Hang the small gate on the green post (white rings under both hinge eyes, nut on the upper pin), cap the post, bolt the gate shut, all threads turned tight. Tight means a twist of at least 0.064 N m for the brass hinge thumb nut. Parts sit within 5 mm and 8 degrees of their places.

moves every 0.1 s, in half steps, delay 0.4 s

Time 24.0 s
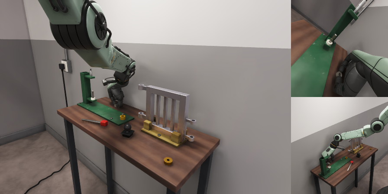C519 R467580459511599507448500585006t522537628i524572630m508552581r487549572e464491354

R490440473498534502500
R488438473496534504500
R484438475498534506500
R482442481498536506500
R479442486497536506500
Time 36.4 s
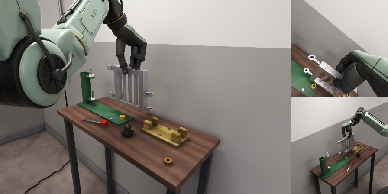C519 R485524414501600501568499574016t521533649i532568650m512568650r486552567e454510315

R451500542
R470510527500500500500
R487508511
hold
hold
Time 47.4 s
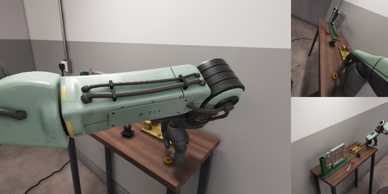C519 R519573349499600501485498599020t522529629i523584630m508552589r487548580e447512293

hold
R497512506
R491522513
R493524509
R496522504
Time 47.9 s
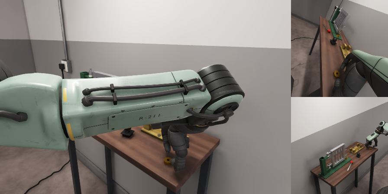C519 R519575348500600501485499599022t522528629i523585630m508552590r487548580e447512293

R500512502
hold
hold
hold
Rt500503500i500497501
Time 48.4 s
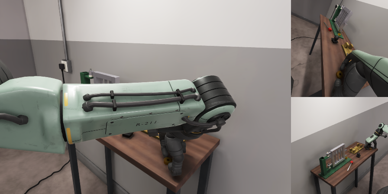C519 R518580350500600500485500599022t522528629i523585630m508552590r487548580e447512293

Rt500505500i500496501
Ri500495500
Ri501495500
Rt500502500i501495500
Ri501495500
Rt500502500i500495500
Rt500503500i500495500
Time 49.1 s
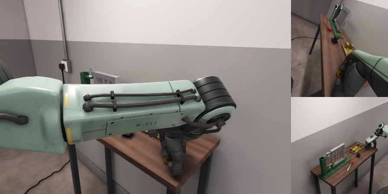C519 R518580350500600500485500599015t522532629i523581630m508552590r487548580e447512293

Rt500500499i500499500
R500502500t500502499i500498499m500500498r500500498
Rt500502498m500500496r500500496
Rt500504499i500496499
Rm500500496r500500496
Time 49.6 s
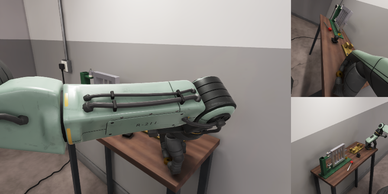C519 R518580350500600500485500599010t522534629i524575631m508552590r487548580e447512293

Rm500500496r500500497
Rm500500496r500500497
Ri501496499m500500496r500500497
hold
Rm500500497r500501497
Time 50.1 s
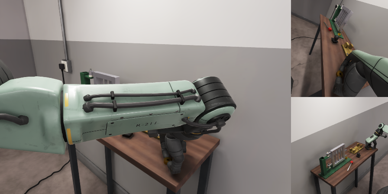C519 R518581350500600500485500599009t522535629i524575630m508553585r487548575e447512293

hold
R498490502
R496470502m500501499r500502499
R491450517500500498500
R483434538500502498500
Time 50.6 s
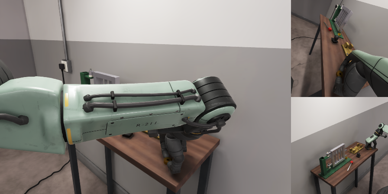C519 R518580350500600500485500599009t522535629i524575630m508553579r487549571e447512293

R475434558500504500500
R466446575
R463454583502504502500
R461456585502506502500
R461454581502506502500
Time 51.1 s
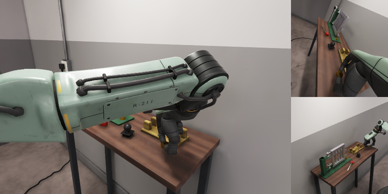C519 R515568356501600500486500599010t522535629i524575631m508553578r487551569e445512292

R460448580502506502500
R458446578502508502500
R458444576502508502500
R458442572500508502500
R456438570500508502500
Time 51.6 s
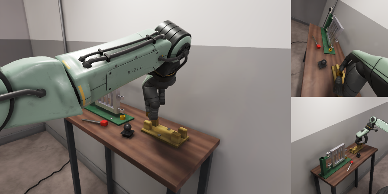C519 R505555379500600500491500600010t522535629i524575631m508553578r487551569e449512292

R454440570502508502500
R452446570502508502500
R445452569500508502500
R442456571500508502500
R438464571502508502500
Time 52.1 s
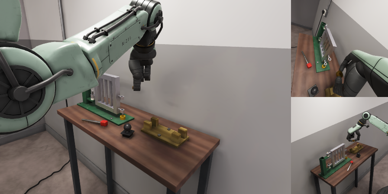C519 R493539399500600499499501600010t522535629i524575631m508553578r487551569e455512301

R434470572502508500500
R429476570502508500500
R427482568502508500500
R425488568500508500500
R423492568500508500500
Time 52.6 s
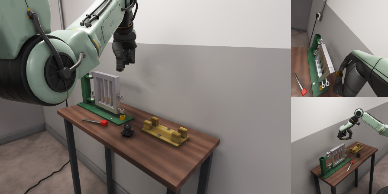C519 R477527420499600500507500600010t522535629i524575631m508553578r487551569e458509315

R423496566502508500500
R423496565502506500500
R429502560502506500500
R438512553502508500500
R455522540502508500500
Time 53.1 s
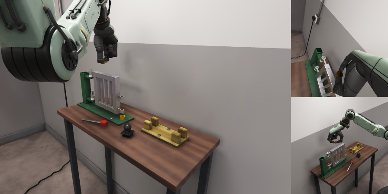C519 R456523439499600499515501599010t522535629i524575631m508553578r487551569e453505331

R476532522502506500500
R493530507502504500500
R500514500
hold
hold
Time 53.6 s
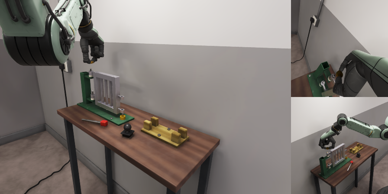C519 R440525453500600499521501598010t522535629i524575631m508553578r487551569e446499343

hold
hold
R500506500
R500512500
R500514500
R500512500
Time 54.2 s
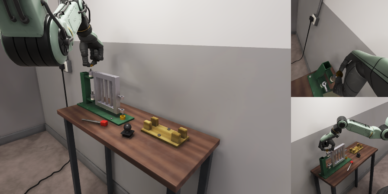C519 R439529454500600500523500597010t522535629i524575631m508553578r487551569e445499343

R500512500
R500510500500502500500
R500504498500512500500
R500502498500522500500
R500502500500528500500
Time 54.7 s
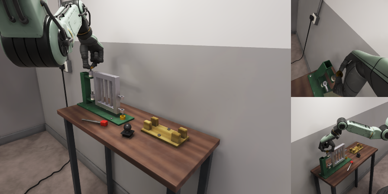C519 R439532455500600500523500597010t522535629i524575631m508553578r487551569e445500342

R500500498500532500500
R500500498500532500500
R500502500500532500500
R500502500500528500500
R500500500500522500500
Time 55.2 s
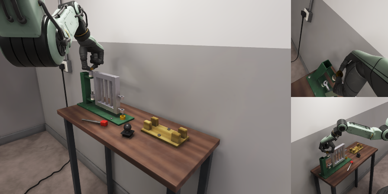C519 R439533454500600500537500593010t522535629i524575631m508553578r487551569e444500342

hold
Rt501502499i501496497
hold
hold
R500500500t500501501i499497501
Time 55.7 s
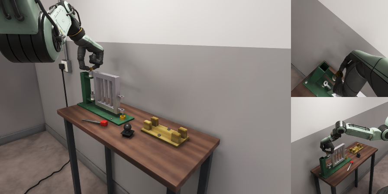C519 R439533454499600501561500579010t522535629i524574631m508553578r487551569e440498345

Rt501494509i497508512m500500502
Rt498478518i495528520m500499505r500499503
Rt497463518i495542516m500500507r500499506
Rt499464511i499538506m500500507r500499507
R500500500500502500500t500473502m500500507r500499507
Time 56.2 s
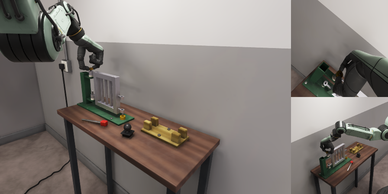C519 R439533454500600501562500579010t523535629i524574630m508553578r487551569e440498345

Rt499487498r500498505
Rt498494498i500504499
hold
R498498500498500500500t499503501i499493501
R496494500496502502500t500508501i500488501
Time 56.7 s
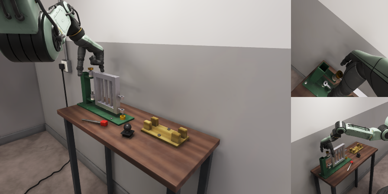C519 R439534454500600501562500578075t521493649i519621649m508553587r487550577e440498345

R492490503494504502500t500511501i500486501
R492490505494504504500t500511500i500488500
R492490505494504504500t500510500i500489500
R492492503494504504500t500511500i500489500
R492490503496504504500t500511500i500489500
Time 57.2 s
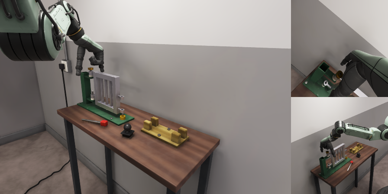C519 R439533454499600500563501578078t519489648i519620649m508553589r487548580e440497346

R494490502496504504500t500511500i500489500
R492490503494502504500t500510500i500489500
R492492503494502504500t500510500i500490500
R494492502496504502500t500510500i500495500
R494492502496504502500t500510500i500496500
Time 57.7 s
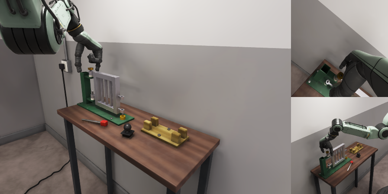C519 R436531455495600495566507575048t519508649i519598650m508553589r487548580e439494351

R494492502496502504500t500501500i500496500r500500499
Rt500499500i500499500r500501500
Rt500501500i500499500
Rt500502500i500499500r500500501
Rt501506499i501494499m500500498r500500498
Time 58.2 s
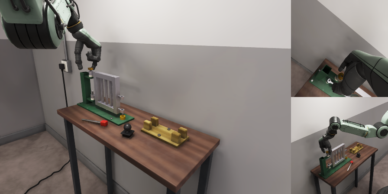C519 R434528456491599491568513572027t519524649i520586650m508553589r487548580e438491355

R506500496t500503500i499500500m500500501r500499500
R519500488i500501500m500500501
R526500474r500500501
R521500458i500501500
R502500454
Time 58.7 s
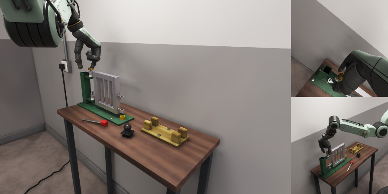C519 R434528456490599490568515572023t520526649i520583650m508553589r487549579e438490356

R475500462
R457500485i500497500
R453502514
R463502539i500498500
R492504553
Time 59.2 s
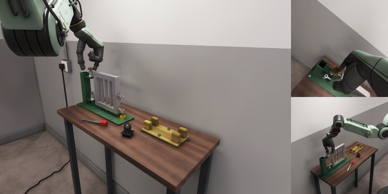C519 R438528448490599490568514572023t520527649i520587650m508553590r487548579e441496349

R522502544i499506501
R546500518i499507501
R549500488i499507501
R535500461
R506500453i499500500
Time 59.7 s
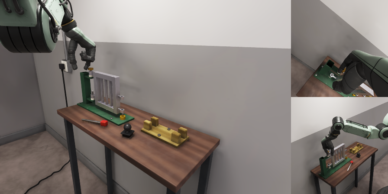C519 R429528450490599490568514572019t520527649i520579649m508553590r487548579e437492352

R473502464
R457502487i500498500
R455500514i501496499
R465500539
R487500559i500501500
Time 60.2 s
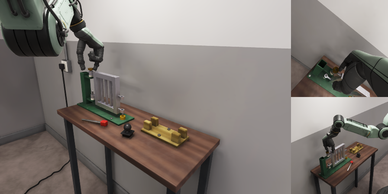C519 R438528447489599490568515572023t520528649i520587651m508553590r487548580e441496348

R518504549
R546502520i498507502
R551498488i499505501
R535498459i498504500
R504500454i499500499
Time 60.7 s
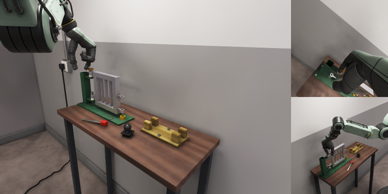C519 R430528451490599490568514572019t520527649i521578649m508553590r487548580e437493352

R473502466
R459502487i500498500
R457502514i500496500
R465500537i500496500
R479502560i501496500
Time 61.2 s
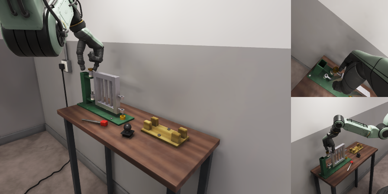C519 R438528448489599490568515572023t520528649i519587650m508553590r487548580e441496348

R507504558
R540504525i498509501
R553498492i498507501
R542496472i498505500
R517500466
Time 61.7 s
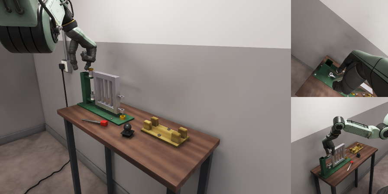C519 R430528450490599490569514571018t519527649i521576649m508553590r487548580e437493352

R496502470i500499500
R482504473i500498500
R476500480
R482496479
R500492476i501492499
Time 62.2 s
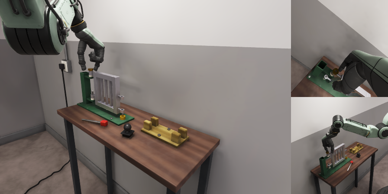C519 R439528449489599490568514572023t520528649i519587650m508553590r487548580e441495350

R524490494i502489499
R545494536i501496499
R531502566i500500499
R482510570i499502500
R456510546
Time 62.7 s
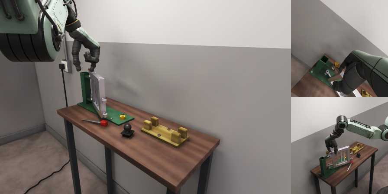C519 R436528443490599490568514572023t519527649i519587650m508553590r487548580e440498345

R476502504
R506498475
R519500466
R513502467
R497502468
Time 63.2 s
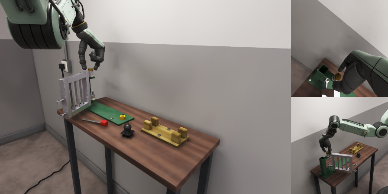C519 R437529456490599489568515572022t519528649i520584650m508553590r487548580e440491355

R482500471
R472498478
R480496482
R504490480
R528490496i500499500
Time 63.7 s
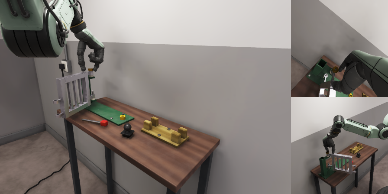C519 R438529448490599490568514572022t519528649i520585650m508553590r487548580e441496348

R547494536
R529502566
R480510570
R458510546
R478504504
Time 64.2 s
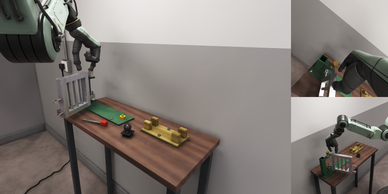C519 R437527443490599490568514572022t519528649i520585650m508553590r487548580e441498345

R506500473
R517500464
R511500467
R498500470
R484500471
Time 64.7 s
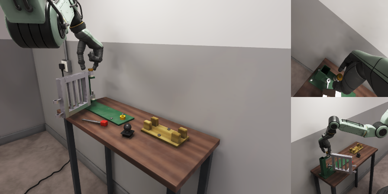C519 R436529455490599489568515572022t519528649i520585650m508553590r487548580e440491355

R474500478
R480498482
R502490480
R528490496
R547494536
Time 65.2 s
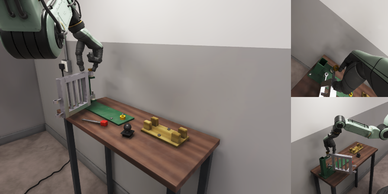C519 R437529446490599490568514572022t519528649i520585650m508553590r487548580e441496347

R535504559506500496500
R494516553517500485500
R469520533520500480500
R475510512
hold
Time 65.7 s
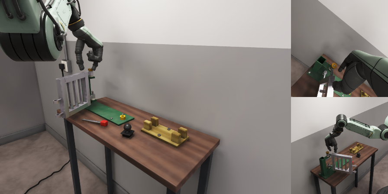C519 R440527446490599490568514572022t519528649i520585650m508553590r487548580e442496347

hold
hold
hold
Rt500502500i500498500
Rt500505500i501495500
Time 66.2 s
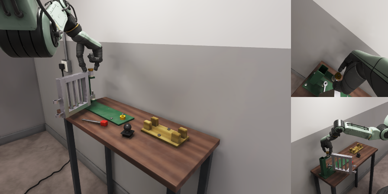C519 R438530454500600500569500573022t519528649i520585650m508553590r487548580e439496348

Rt500505500i501495500
Rt500505500i501494500
Rt499505500i500495500
Rt499505500i500495500
Rt500505500i500495500
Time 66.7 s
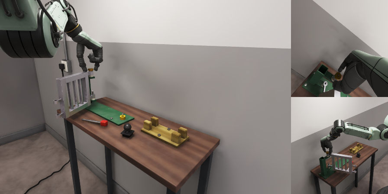C519 R438530454500600500569500573019t520530649i520583650m508553590r487548580e439496348

Rt500502500i500499500
Rt501506498i501493498m500500499r500500499
Rt501513496i502487496m500499496r500500497
Rt502519494i503481494r500500496
Ri503482494m500500496
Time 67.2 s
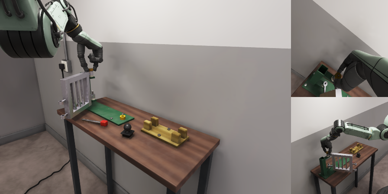C519 R438530454500600500569500573010t519535649i521577651m508553590r487548580e439496348

Ri503482494m500500496r500500497
Rm500500496r500500497
Rm500500496r500500497
R500498500500502500500m500500496r500501497
R500498500500514500500m500500496r500501497
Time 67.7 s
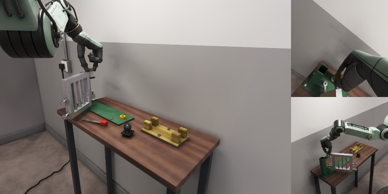C519 R438530454500600500569500573007t520537649i521575650m508552586r487548576e439496348

R500498500500528500500
R500500500500534500500m500501497r500501497
R500500500500534498500
R500498500500536498500
R500498500500536500500m500501499r500502499
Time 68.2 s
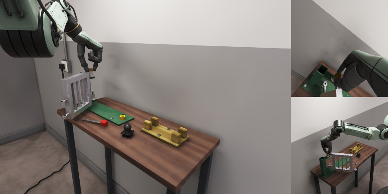C519 R438530454500600500570500571007t520537649i521575650m508552580r487549572e438495349

R500498500500536500500
R500498500500534500500
R500498500500522500500
R502498500498508500500
hold
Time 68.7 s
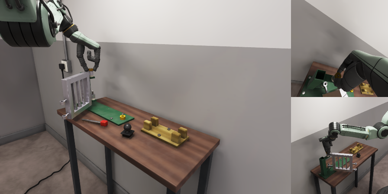C519 R438530454500600501590500544008t520537649i521575650m508553577r487550568e434490356

R502498500500500500500
Rt501516496i502485496
Rt501507498i501494498
Rt500499500i500501500
hold
